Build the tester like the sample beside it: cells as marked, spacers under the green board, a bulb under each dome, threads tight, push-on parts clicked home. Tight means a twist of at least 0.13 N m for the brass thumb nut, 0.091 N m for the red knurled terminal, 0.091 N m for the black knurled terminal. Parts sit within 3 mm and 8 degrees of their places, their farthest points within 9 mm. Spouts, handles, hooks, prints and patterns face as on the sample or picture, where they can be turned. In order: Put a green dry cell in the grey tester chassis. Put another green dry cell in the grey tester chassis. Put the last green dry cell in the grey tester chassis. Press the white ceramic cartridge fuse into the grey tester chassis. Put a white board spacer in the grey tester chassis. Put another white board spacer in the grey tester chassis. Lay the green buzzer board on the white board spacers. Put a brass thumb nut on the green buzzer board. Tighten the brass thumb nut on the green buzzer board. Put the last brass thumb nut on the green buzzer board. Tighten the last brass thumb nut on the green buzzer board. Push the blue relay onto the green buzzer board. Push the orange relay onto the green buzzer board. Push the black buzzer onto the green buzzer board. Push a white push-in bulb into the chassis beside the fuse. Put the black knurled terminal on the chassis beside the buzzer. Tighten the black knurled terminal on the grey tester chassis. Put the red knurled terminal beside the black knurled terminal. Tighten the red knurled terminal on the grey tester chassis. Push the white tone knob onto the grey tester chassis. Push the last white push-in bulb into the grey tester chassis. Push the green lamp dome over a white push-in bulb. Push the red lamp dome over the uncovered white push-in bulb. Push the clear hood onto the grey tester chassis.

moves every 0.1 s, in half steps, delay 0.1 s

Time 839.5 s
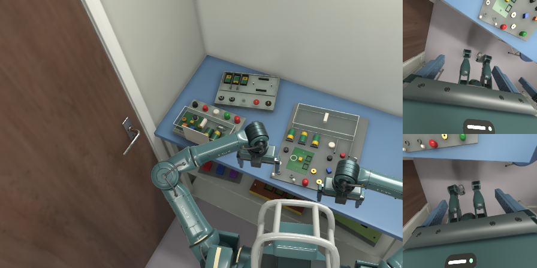C556 R561840393499600500597501475110e628796362 L498825422499600500597501476110e427781400

hold
B500501498
B500503495
B500507489
B501510483
B501513477
B501517472
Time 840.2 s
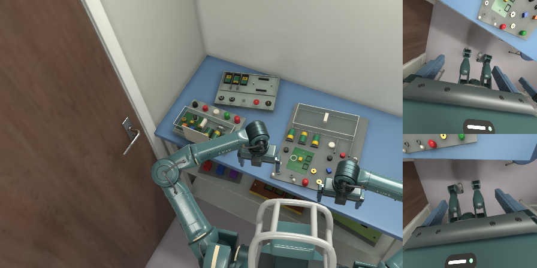C556 R561840393499600500596501472110e627796359 L498825423499600500596501473110e427781404

B501520467
B501523463
B502525458
B502527453
B503530449
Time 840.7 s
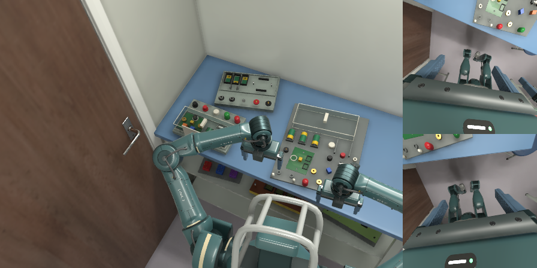C556 R559840389499600500592501460110e621796348 L502825428499600500592501460110e428781418

B503532446
B503534443
B503536440
B503537438
B503538436
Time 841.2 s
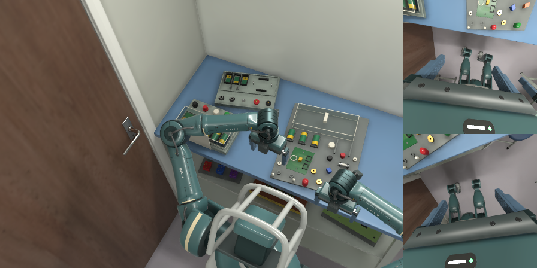C556 R557840385499600500581501442110e608796332 L508825435499600500582501442110e434781440

B504539434
B504539434
B504539434
B504539434
B504539434
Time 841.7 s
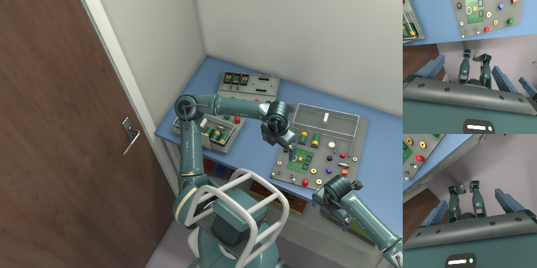C556 R552840381499600500565501424110e589796316 L517825441499600500565501424110e447781463

B503538435
B503537437
B503536438
B503535441
B503533445
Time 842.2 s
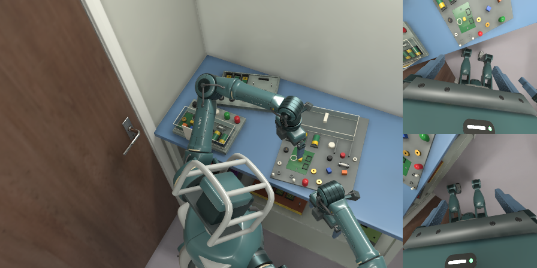C556 R547840377500600501544501410110e567796306 L527825444500600501545501411110e464781483

B503532448
B503529451
B502526455
B501523460
B501521465
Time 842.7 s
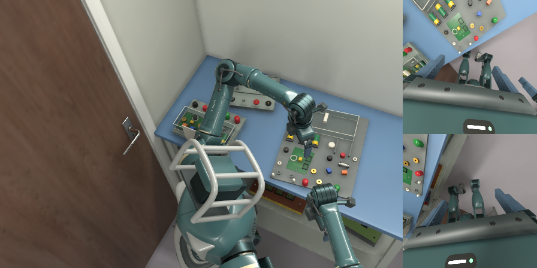C556 R542840376500600501527501404110e549796302 L535825445500600501527501404110e481781495

B501518470
B501515475
B501512480
B501509486
B500505491
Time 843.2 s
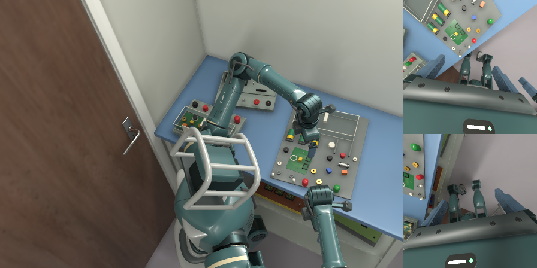C556 R540840375500600501516501401110e538796301 L540825445500600501517501401110e492781501

hold
hold
hold
hold
hold
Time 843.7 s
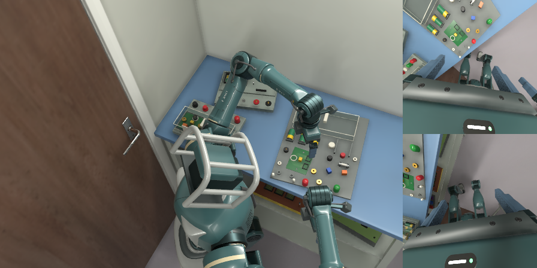C556 R539840375500600501514501401110e536796301 L541825445500600501515501401110e493781501

L510500503500492500500
L529500512500478498500e516516501
L553500523498458496500e528532504
L570506538496438496500e536544506
L579512549498422496500e540554504
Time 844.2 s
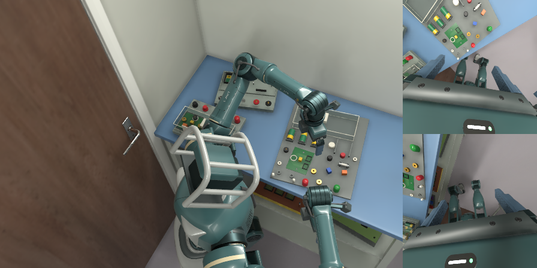C556 R539840375500600501514501401110e536796301 L547825447501600500531500405110e496784501

L581522559498416498500e540560504
L573532564498416502500e534560504
L557536563498424504500e528554504
L537530550500442504500e520542501
L520520531502464502500e512526501
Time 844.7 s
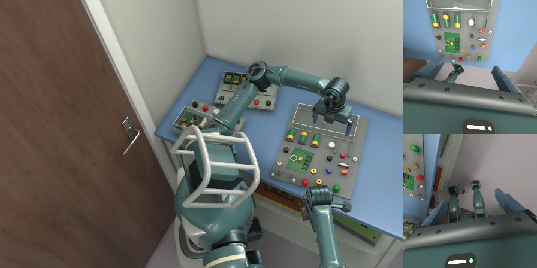C556 R539840375500600501514501401110e536796301 L566831462501600499587499451110e506799503

hold
hold
L500500500500500500500
L500500500
L498500502
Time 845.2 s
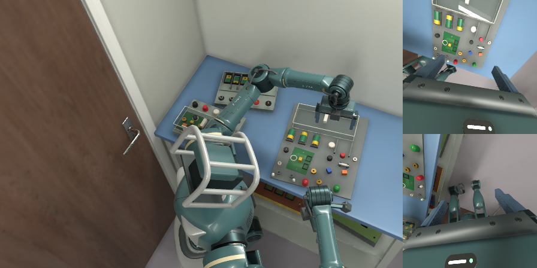C556 R539840375500600501514501401110e536796301 L569834466500600500594500466110e507803503

L491500510e490494507
L483500521e475484517
L468498540e456480530
L453498559500502500460e440490543
L442502577500502500460e431504550
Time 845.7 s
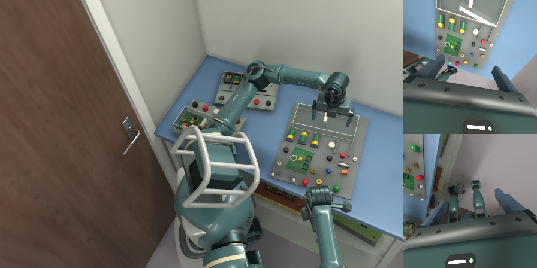C556 R539840375500600501514501401110e536796301 L565834471500600500594500466110e502800506

L435506585500502500460
L437520581500502500460
L446540569500502502460
L465566546500502502460
L483588525500502502467
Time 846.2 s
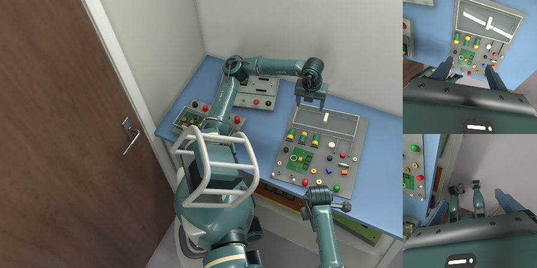C556 R539840375500600501514501401110e536796301 L549838492500600500593500464071e483806519

L493602510
L498608502500502500500
L500612500
L500610500500502500500e496522504
L500606500
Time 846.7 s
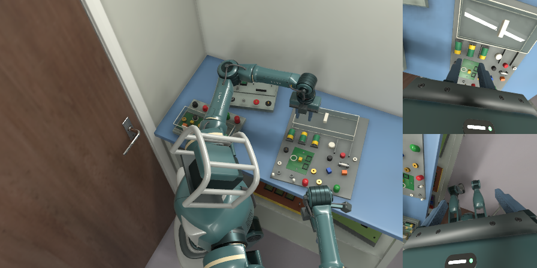C556 R539840375500600501514501401110e536796301 L546865495499600500593500462038e477816523

L500600500502502500500
L500582500
L500558500500502500500
L500532500
L500514500
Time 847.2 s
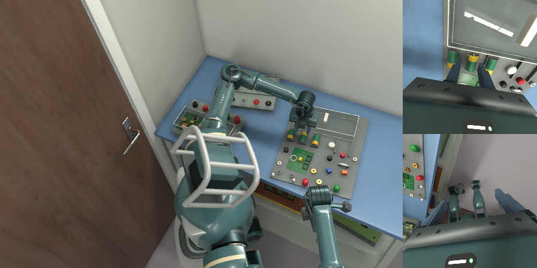C556 R539840375500600501514501401110e536796301 L546889495499600500592501460038e479821523

L502504500
hold
L500500500
hold
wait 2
L500500494
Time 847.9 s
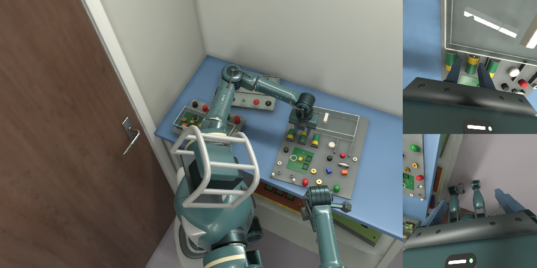C556 R539840375500600501514501401110e536796301 L546891495499600500592501460038e479822523

L503504488500498498500
L503510484500496498500
L503516486
L500520494
L500518500
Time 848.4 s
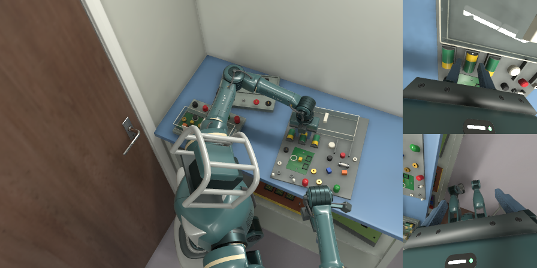C556 R539840375500600501514501401110e536796301 L547893492500600500592500462038e480822523

hold
L500502500
L500500500500500500463
hold
hold
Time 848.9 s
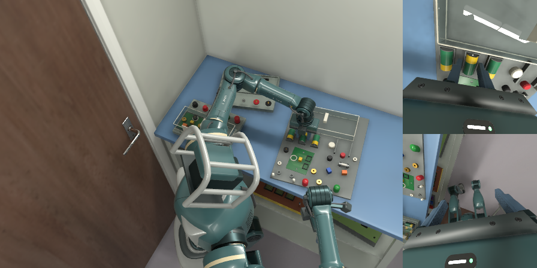C556 R539840375500600501514501401110e536796301 L547895492500600500592500462030e481823523

hold
hold
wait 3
L500490500
L500474500
L500454500
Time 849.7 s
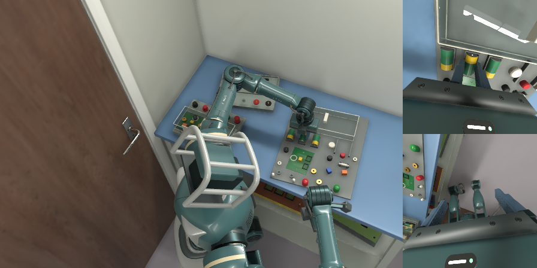C556 R539840375500600501514501401110e536796301 L547894492500600500592500462024e481823523

L500440500
L496444506
L489458515
L474474537500498500500
L459486558
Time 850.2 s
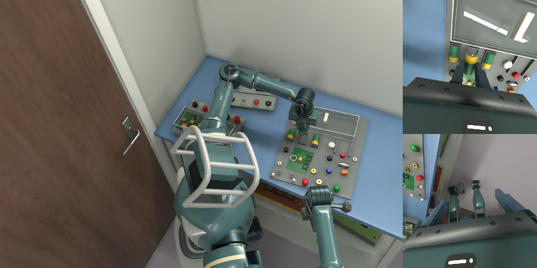C556 R539840375500600501514501401110e536796301 L545881494500600500592500462024e477820524

L448494575500498500500
L443498585500496500500
L441498587500496500500
L439500589500496500500
L439500589500496500500
